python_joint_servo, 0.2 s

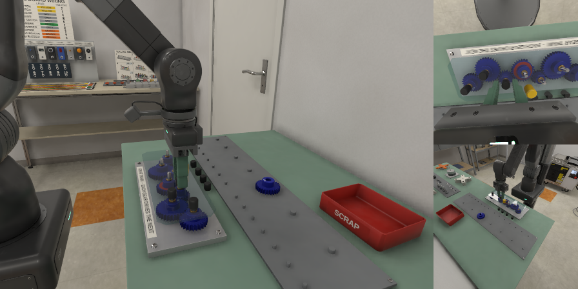R joints -2 25 110 0 45 2, 417 -56 54, 0 0 -100, 1 100 0, 29. Torso joints 391. Base. Camera 310 -550 323, 33 87 -35, 94 -34 3
arm.servo_j([-0.027, 0.438, 1.925, 0.000, 0.777, 0.041])
arm.gripper.move(0.029)
torso.move(0.391)
base.move(0.000, 0.000, 0.000)

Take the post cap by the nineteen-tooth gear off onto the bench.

arm.servo_j([-0.026, 0.437, 1.924, 0.000, 0.780, 0.040])
arm.gripper.move(0.000)
